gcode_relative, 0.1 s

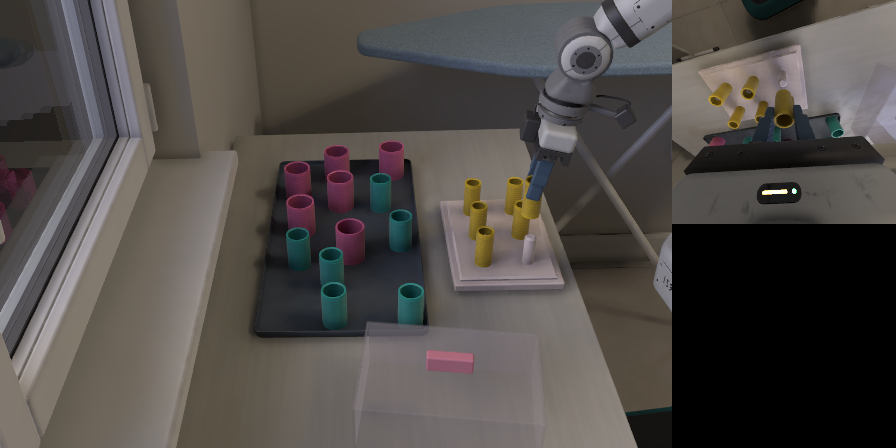R 393 -94 166, 18 -5 -98, 28 96 0, 26. Camera 796 889 821, -8 -82 -57, -99 13 -4

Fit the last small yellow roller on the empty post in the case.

G91 G1 X-1.3 Y0.0 Z-1.9 A0.0 B0.0 C0.0 S21.6
